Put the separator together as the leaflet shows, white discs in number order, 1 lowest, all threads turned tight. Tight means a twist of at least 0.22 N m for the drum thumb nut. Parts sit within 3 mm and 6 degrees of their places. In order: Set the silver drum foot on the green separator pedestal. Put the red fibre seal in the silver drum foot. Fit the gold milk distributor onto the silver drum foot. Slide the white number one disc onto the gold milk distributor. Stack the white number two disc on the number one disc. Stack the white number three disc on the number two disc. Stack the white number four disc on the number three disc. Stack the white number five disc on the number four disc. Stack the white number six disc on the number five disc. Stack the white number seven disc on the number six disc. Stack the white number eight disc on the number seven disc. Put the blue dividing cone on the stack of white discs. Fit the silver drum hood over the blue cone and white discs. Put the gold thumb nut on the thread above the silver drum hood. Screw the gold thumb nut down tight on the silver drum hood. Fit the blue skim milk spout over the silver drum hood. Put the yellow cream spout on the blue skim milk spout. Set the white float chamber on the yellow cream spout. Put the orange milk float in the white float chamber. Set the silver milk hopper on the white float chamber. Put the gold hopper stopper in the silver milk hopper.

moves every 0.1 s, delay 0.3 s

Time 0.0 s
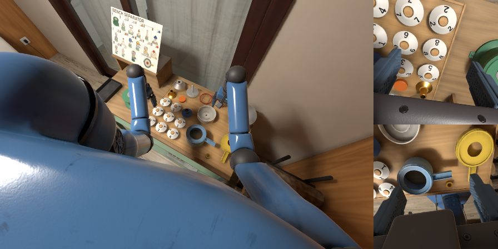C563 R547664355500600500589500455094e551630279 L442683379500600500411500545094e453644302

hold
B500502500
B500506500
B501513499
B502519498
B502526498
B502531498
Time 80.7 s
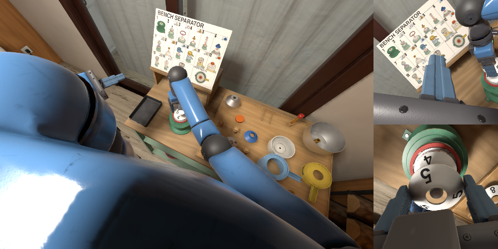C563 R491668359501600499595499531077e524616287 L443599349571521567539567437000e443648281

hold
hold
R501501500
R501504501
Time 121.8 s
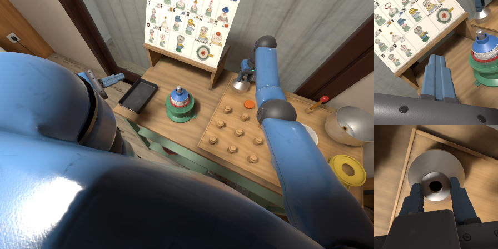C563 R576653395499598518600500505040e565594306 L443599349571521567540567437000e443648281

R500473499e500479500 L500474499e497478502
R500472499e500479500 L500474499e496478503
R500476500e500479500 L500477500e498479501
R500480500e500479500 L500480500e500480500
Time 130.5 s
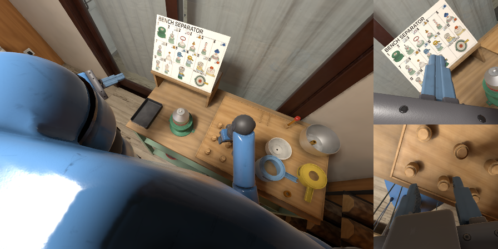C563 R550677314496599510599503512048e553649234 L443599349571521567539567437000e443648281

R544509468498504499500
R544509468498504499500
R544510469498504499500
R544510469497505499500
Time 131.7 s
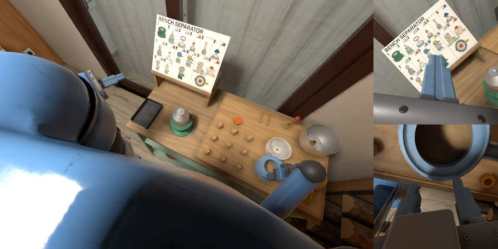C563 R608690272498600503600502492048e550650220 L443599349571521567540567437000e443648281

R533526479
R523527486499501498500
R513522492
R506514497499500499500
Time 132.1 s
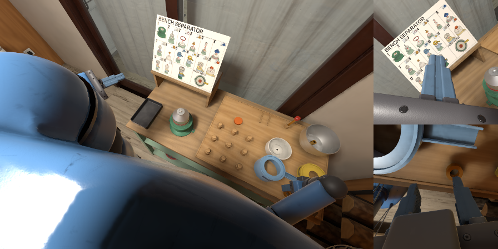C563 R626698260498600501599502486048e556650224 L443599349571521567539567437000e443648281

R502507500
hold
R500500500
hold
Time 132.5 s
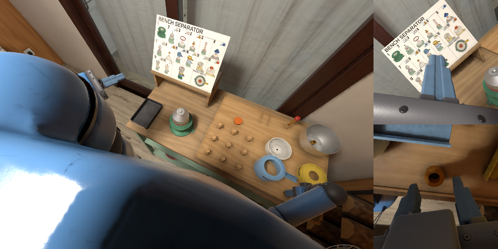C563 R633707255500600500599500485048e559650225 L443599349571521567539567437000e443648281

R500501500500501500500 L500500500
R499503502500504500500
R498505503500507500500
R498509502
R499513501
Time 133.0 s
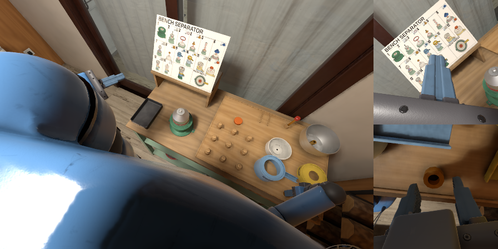C563 R633708255500600500599500484048e559650225 L443599349571521567539567437000e443648281

R500514500
R500513500501500500460
R500509500501500500460
R500504500500500500460
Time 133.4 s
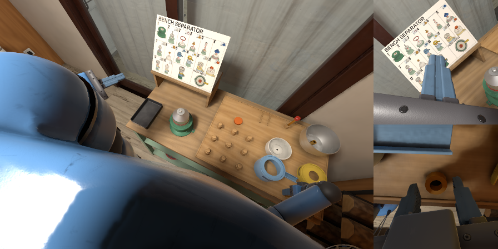C563 R632712256500600499598500478048e559650225 L443599349571521567540567437000e443648281

hold
hold
R500500500500500500463
hold
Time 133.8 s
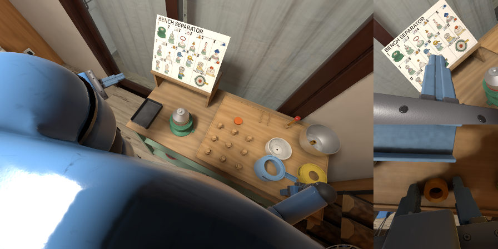C563 R632716256500600500598500478048e559650225 L443599349571521567539567437000e443648281

hold
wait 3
R500492500
R499482500
R495471503500499500500
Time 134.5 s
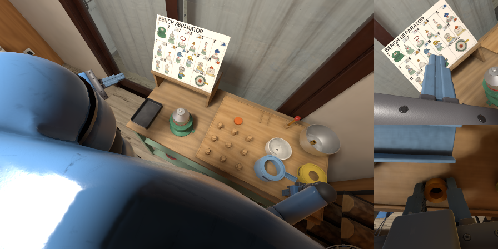C563 R632716256500600500598500478032e559650225 L443599349571521567540567437000e443648281

R488463508500498500500
R478462515500496500500
R470465520500493500500
R464471524501491500500
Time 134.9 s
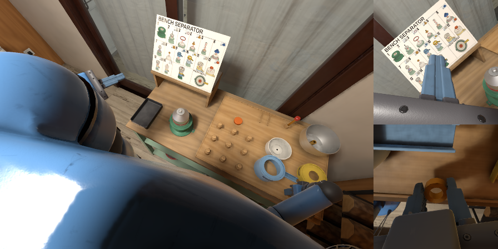C563 R630707257500600500598500479032e558650225 L443599349571521567539567437000e443648281

R462476528501490500500
R460481529501490499500
R459484530502489499500
R458486531502489500500
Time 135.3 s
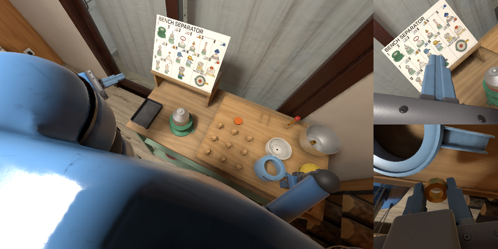C563 R617692267501600501599499490032e553650222 L443599349571521567540567437000e443648281

R458488532502490500500
R457490533502489500500
R457491533503489500500
R457492533503490501500
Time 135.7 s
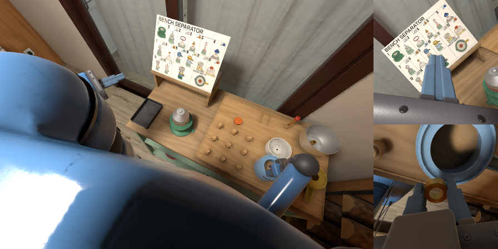C563 R602686278503600502600497504032e550650219 L443599349571521567540567437000e443648281

R457493533503490501500
R457493534502489501500
R457493534502489501500
R457493534502490501500
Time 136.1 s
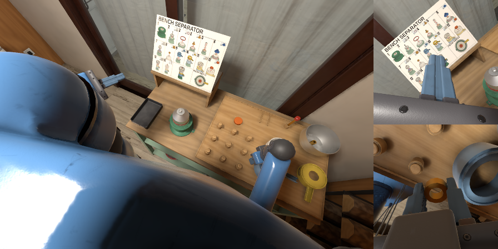C563 R581681294503600506598496521032e552650219 L443599349571521567540567437000e443648281

R456493534502490501500
R456493533502489501500
R457493533501489501500
R457493534501490501500
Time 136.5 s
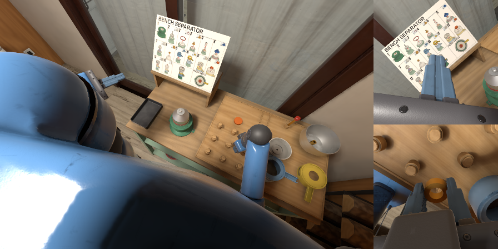C563 R562678308501600509593496536032e554650228 L443599349571521567540567437000e443648281

R457492534501490501500
R457491533500490501500
R457491532499490500500
R457490531499489500500
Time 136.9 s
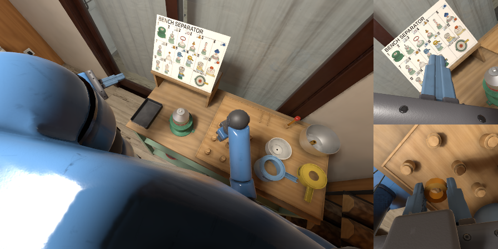C563 R543675323499599510586496550032e552648241 L443599349571521567540567437000e443648281

R457490531499489500500
R457489530498490500500
R458488530497491499500
R458488530497491499500
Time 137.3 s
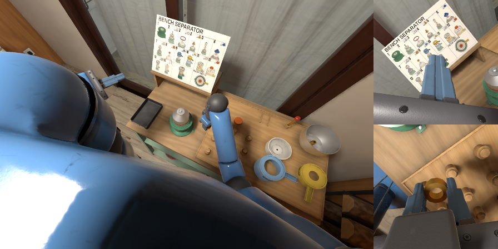C563 R524671336498600508577497564032e545643257 L443599349571521567540567437000e443648281

R458489529497491499500
R461491526497493500500
R467494522498496500500
R476501516
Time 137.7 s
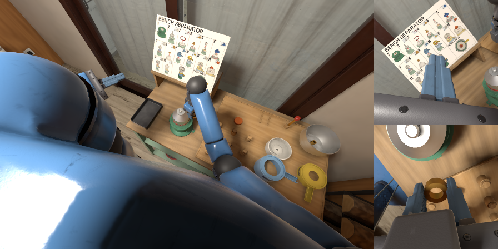C563 R506667350499600503567499574032e535632274 L443599349571521567540567437000e443648281

R485508510500499500500
R493512504
R499511501
R501507500
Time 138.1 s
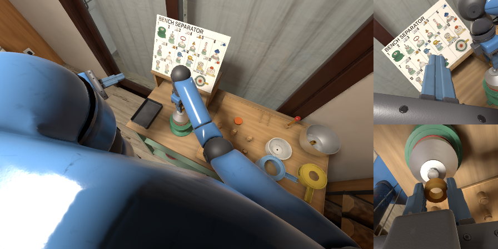C563 R493666358499600500563501578032e526619285 L443599349571521567540567437000e443648281

hold
hold
hold
R500500499500500499500
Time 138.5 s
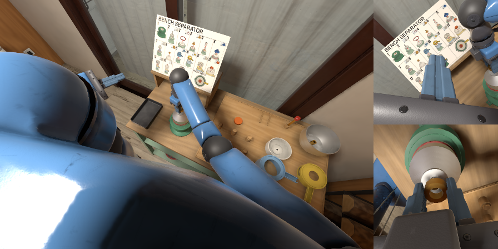C563 R492670359499600500563501578032e525617286 L443599349571521567540567437000e443648281

R499502499
R499505499500500499500
R499508499
R500506500
R500503500
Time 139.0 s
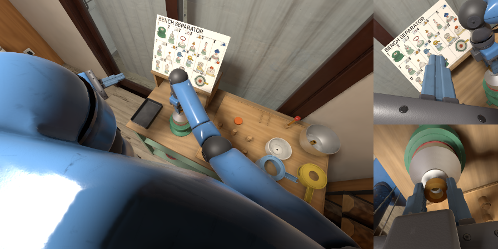C563 R491671359500600500563500578032e525617286 L443599349571521567540567437000e443648281

hold
hold
hold
R500502500501521500500
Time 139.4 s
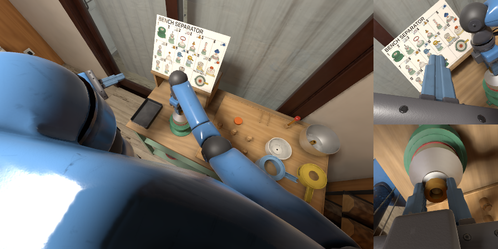C563 R491673359500600500563500578032e524617286 L443599349571521567539567437000e443648281

R500502500501541500500
R500502500500549500500
R500502500500550500500
R500502500501550500500
R500502500501550500500
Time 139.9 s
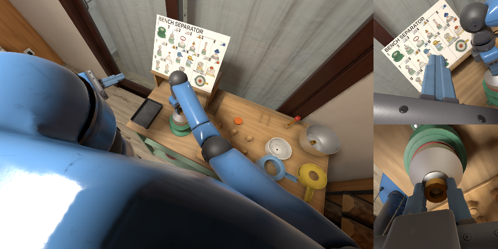C563 R491673359500600500583500556032e524617286 L443599349571521567540567437000e443648281

R500502500500550500500
R500502500500550500500
R499501500500550500500
R499501500500550500500
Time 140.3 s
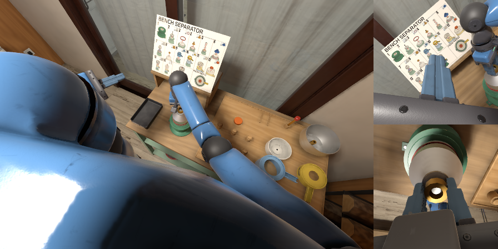C563 R491673359500600500599500485032e524618286 L443599349571521567539567437000e443648281

R499501500501550500500
R499501500501549500500
R499501501500550500500
R499501501501550500500
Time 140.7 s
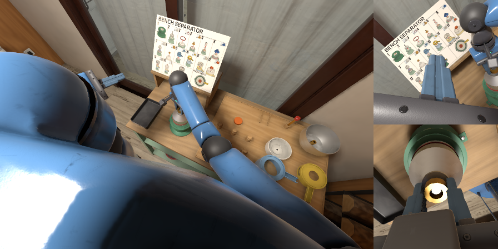C563 R491673359500600500562500421032e524617286 L443599349571521567539567437000e443648281

R499501501501550500500
R499501501501550500500
R499501501501550500500
R499501501501546500500
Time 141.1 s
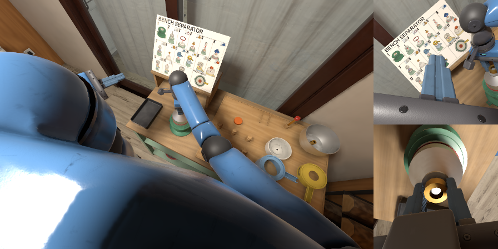C563 R491673359501600500492500400032e524617286 L443599349571521567539567437000e443648281

R500501501501529500500
hold
hold
hold
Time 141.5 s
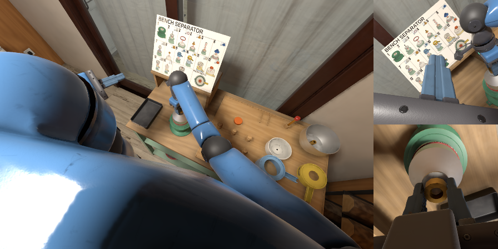C563 R491673359501600500428500431032e524617286 L443599349571521567539567437000e443648281

R499501501501500500510
R499501501501500500508
hold
hold
R500500501500500500500
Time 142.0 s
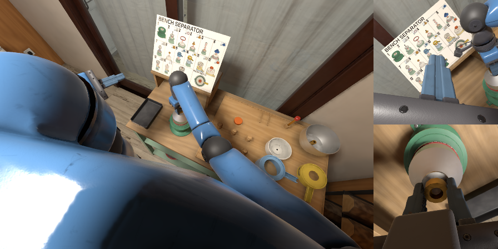C563 R491673358500600500422500438032e524618286 L443599349571521567539567437000e443648281

hold
R501499500500488500500
R500499499500466500500
R500500499500451500500
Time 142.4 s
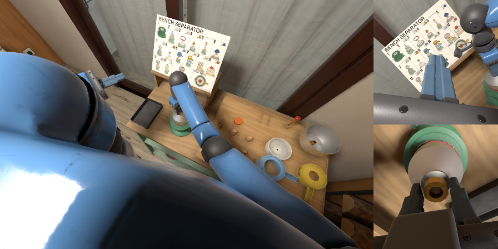C563 R491673359500600500422500438040e524617286 L443599349571521567540567437000e443648281

R500500500500446500500
R500499500500446500500
R500499500500446500500
R500500500500446500500
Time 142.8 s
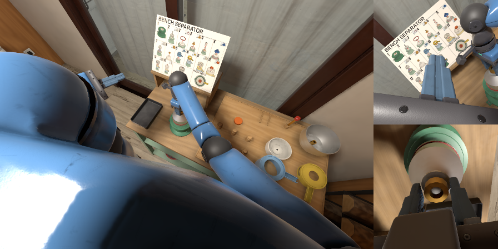C563 R491673359500600500465500406040e524618286 L443599349571521567539567437000e443648281

R500500500500446500500
R500499500500446500500
R500499500500445499500
R500500500500446499500
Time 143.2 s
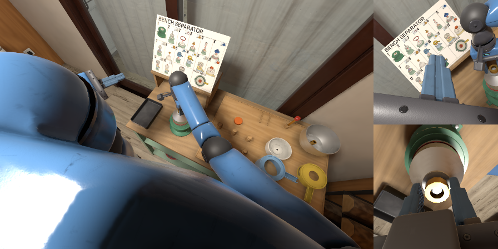C563 R491673359500600500545500411040e525618286 L443599349571521567540567437000e443648281

R500500499499446500500
R500499499499446500500
R500499500500446500500
R500499500500446500500
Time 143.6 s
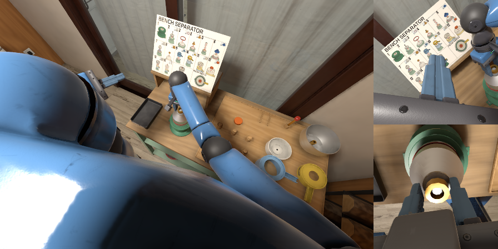C563 R491673359500600500596500472040e524618286 L443599349571521567540567437000e443648281

R501500500500446500500
R500500500500446500500
R500500500500445500500
R500499500500445500500
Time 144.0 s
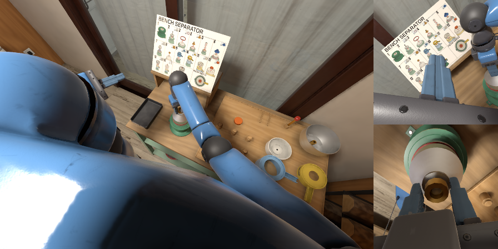C563 R491673359500600500586500551040e524618286 L443599349571521567540567437000e443648281

R500499500500446499500
R500499500500446499500
R500500500500446500500
R500500500500446500500
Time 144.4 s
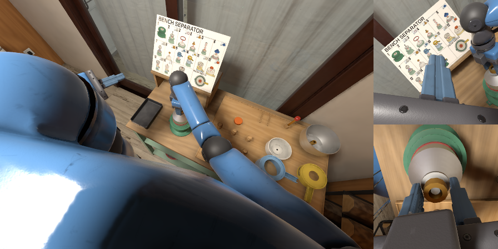C563 R491673359500600500530500595040e525618286 L443599349571521567540567437000e443648281

R500499499500445500500
R500499499500445500500
R500500500500446500500
R500500500500446500500
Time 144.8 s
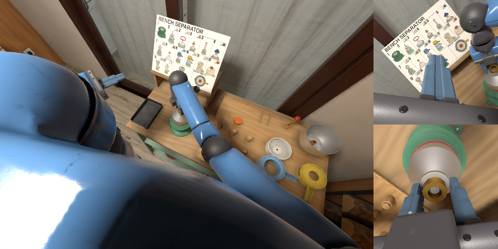C563 R491673359500600500442500582040e524617286 L443599349571521567540567437000e443648281

R500499500500446500500
R500499500500458500500
R500500500500480500500
hold
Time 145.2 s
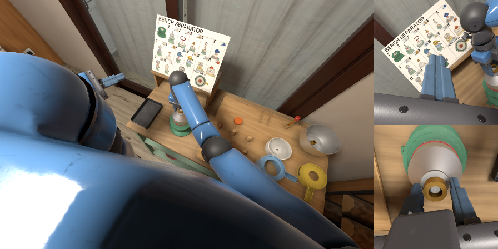C563 R491673359500600500401500513040e524618286 L443599349571521567540567437000e443648281

hold
R500499500500500500460
hold
hold
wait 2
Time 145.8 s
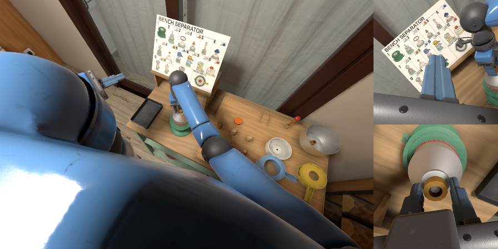C563 R491672359500600500401500485040e524618286 L443599349571521567540567437000e443648281

hold
hold
hold
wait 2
R500500499500512500500
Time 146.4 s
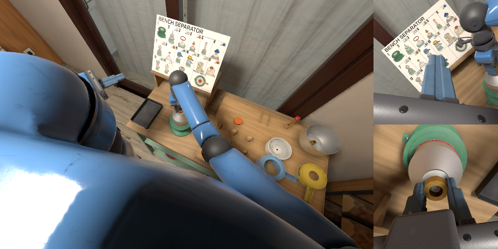C563 R491672359500600500401500485032e524617286 L443599349571521567539567437000e443648281

R500500499500534500500
R500500500500549500500
R500500500500554500500
R500500500500555500500
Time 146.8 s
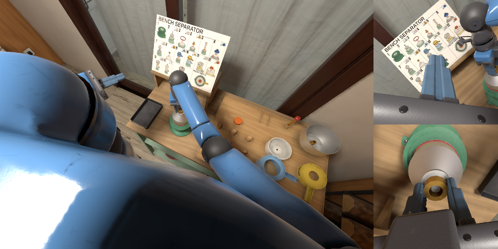C563 R491672359500600500400500499032e525618286 L443599349571521567539567437000e443648281

R499500500500554500500
R499500500500554500500
R499500500500554500500
R499500501500554500500
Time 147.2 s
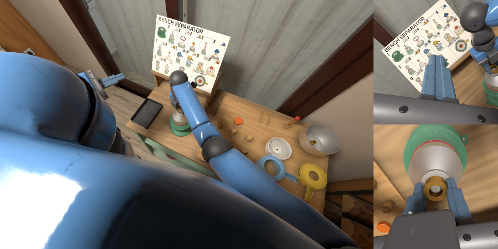C563 R491672359500600500424500565032e524618286 L443599349571521567539567437000e443648281

R499500501501555500500
R499500501501555500500
R499500501501554501500
R499499501501554501500
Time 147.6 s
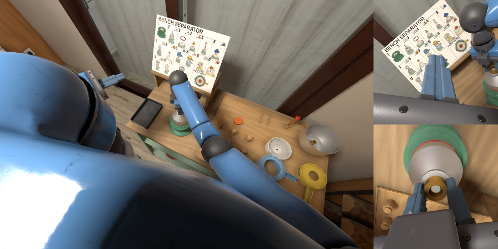C563 R491673359501600500505500600032e524617286 L443599349571521567539567437000e443648281

R499499502501554500500
R499499502501554500500
R499499502501554500500
R500499502502555500500
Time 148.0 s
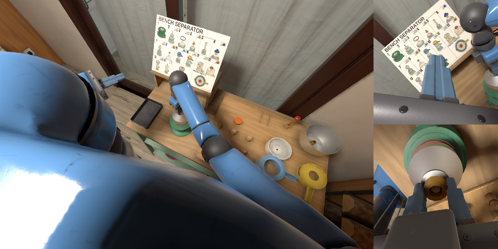C563 R491673358501600499577500564032e524618286 L443599349571521567539567437000e443648281

R500499502502555500500
R500499501501555500500
R500499501501554500500
R500499501501554500500
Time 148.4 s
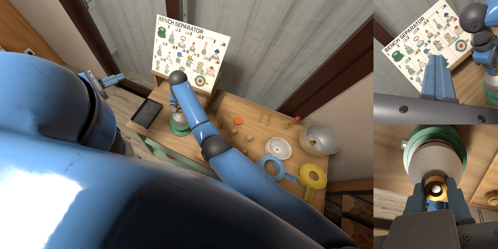C563 R491673358501600499600499497032e524617286 L443599349571521567540567437000e443648281

R500499501501554500500
R501499501501555500500
R501499501501555500500
R501499501501554500500
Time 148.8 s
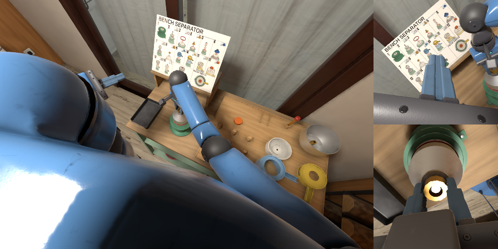C563 R491673358500600499566499425032e524617286 L443599349571521567540567437000e443648281

R500499501501554499500
R500498501501555499500
R501498500501555500500
R501498500501542500500
